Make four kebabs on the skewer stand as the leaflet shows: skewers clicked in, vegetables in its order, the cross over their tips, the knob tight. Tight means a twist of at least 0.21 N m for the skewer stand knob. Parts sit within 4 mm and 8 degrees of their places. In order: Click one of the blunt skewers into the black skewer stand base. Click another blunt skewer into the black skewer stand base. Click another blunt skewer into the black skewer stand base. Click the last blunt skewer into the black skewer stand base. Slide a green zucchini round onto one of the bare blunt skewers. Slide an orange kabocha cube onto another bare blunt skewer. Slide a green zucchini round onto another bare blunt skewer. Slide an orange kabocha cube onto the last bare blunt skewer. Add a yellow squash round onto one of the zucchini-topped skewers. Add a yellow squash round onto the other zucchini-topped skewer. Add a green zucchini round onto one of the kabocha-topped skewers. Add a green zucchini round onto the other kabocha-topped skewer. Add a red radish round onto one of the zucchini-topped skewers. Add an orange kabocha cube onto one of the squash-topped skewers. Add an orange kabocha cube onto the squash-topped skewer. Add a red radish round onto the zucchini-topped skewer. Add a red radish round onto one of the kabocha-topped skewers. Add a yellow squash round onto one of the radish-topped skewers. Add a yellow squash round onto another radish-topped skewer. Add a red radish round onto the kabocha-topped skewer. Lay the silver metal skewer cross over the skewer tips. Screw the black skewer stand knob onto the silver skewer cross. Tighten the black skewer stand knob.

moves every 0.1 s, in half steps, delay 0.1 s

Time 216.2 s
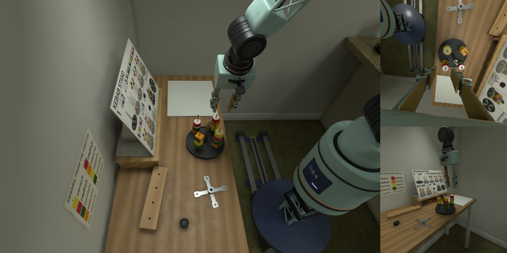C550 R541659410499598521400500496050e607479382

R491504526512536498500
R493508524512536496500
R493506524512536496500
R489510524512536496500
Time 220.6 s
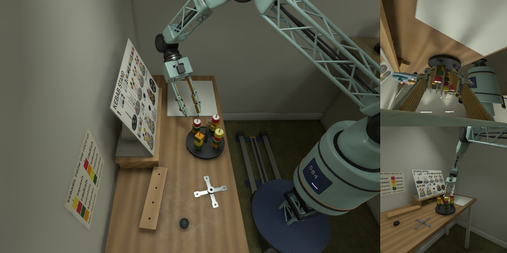C550 R512692436538559429588499547050e549558453

R480518498490540500500
R478518499490542500500
R480516498490542500500
R480518496490540502500
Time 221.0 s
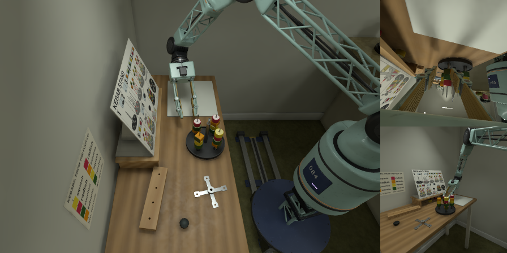C550 R506697435516552416598499518050e553561461

R480518494490540502500
R480516494490540502500
R478516495490540502500
R478516493490540504500
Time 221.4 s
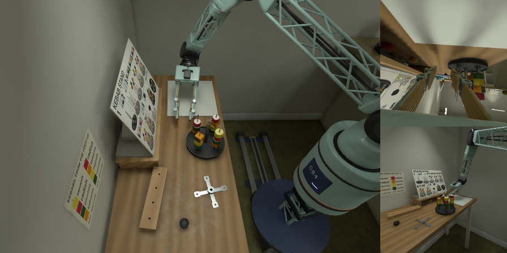C550 R502700434491546411600499490050e558562468

R478514491492540504500
R478512491492540504500
R478512491492540504500
R478512489492540506500
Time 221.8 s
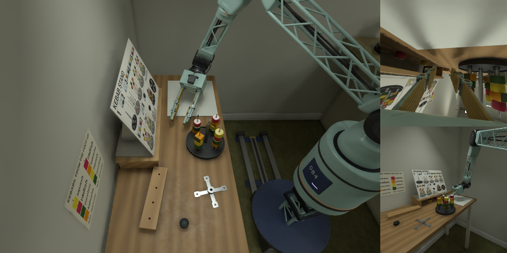C550 R497703432466539414593500463050e561563472

R480508486492540506500
R480508486492540506500
R480508486492540506500
R480508482494538506500
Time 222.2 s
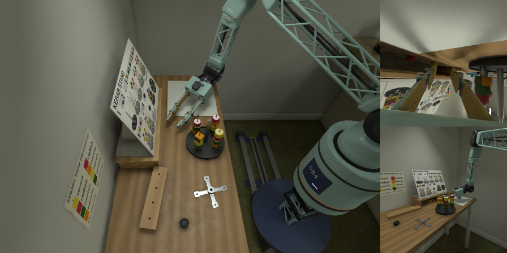C550 R492705430442532425579500438050e562564474

R480506482494538508500
R482504484494532508500
R482506486496526506500
R471508479498516504500
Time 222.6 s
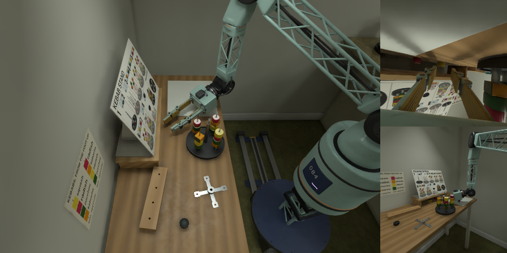C550 R488707427424526440562500422050e558567471

R461512471
R461512475
R472508483
R486504490
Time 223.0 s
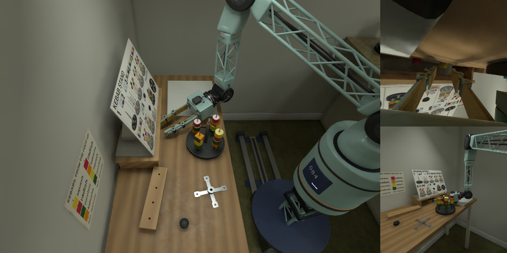C550 R481709422419524447554500416050e551571465

hold
R500500500
hold
R498502498
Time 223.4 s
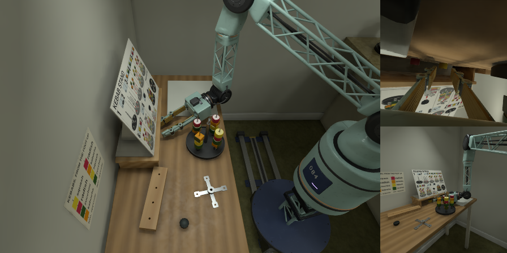C550 R479709420418524447554500416050e550571463

R486504494
R472506489
R464510481
R463510479
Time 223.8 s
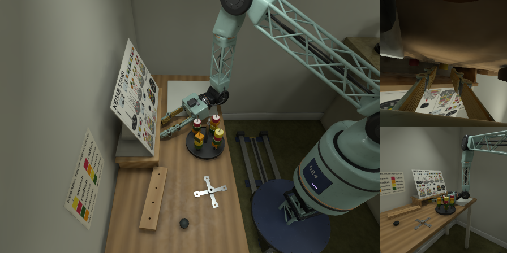C550 R476710419419524447555500416050e548572461

R468508481
R474506485
R482504488
R484504488
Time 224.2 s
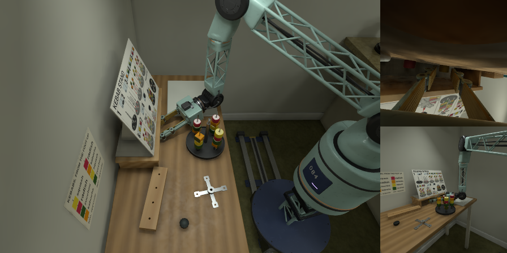C550 R468712415419524447555500416050e544574456

hold
R496502498
hold
R500500500500500500460
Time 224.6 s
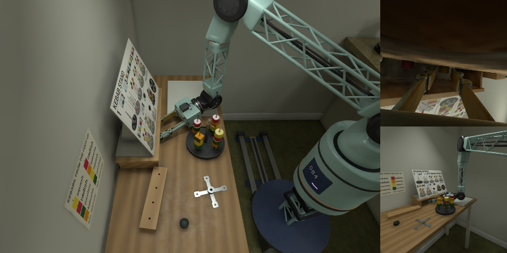C550 R467713414418524447554500416050e542575454

R500500500500500500460
R500500502500500500460
R500500500500500500460
R500500500500500500465
R500500500
